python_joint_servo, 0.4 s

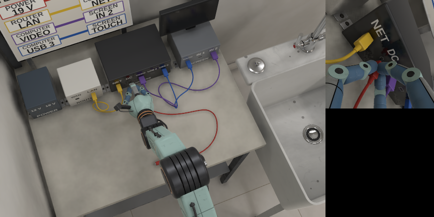R joints 5 33 107 4 -37 58, 674 -74 60, 90 -12 -41, 9 -88 47, 4, tips 0 -12 145, 4 1 145, -12 8 145. Torso joints 182. Base. Camera 83 145 1454, 31 -18 -93, -48 -88 1
arm.servo_j([0.088, 0.584, 1.872, 0.062, -0.651, 1.021])
arm.gripper.move(0.004)
arm.move_thumb(0.000, -0.012, 0.145)
arm.move_index(0.004, 0.001, 0.145)
arm.move_middle(-0.012, 0.008, 0.145)
torso.move(0.182)
base.move(0.000, 0.000, 0.000)

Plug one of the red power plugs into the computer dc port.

arm.servo_j([0.087, 0.603, 1.841, 0.066, -0.651, 1.015])
arm.gripper.move(0.000)
arm.move_thumb(-0.001, -0.003, 0.141)
arm.move_index(0.002, 0.000, 0.144)
arm.move_middle(-0.003, -0.002, 0.140)
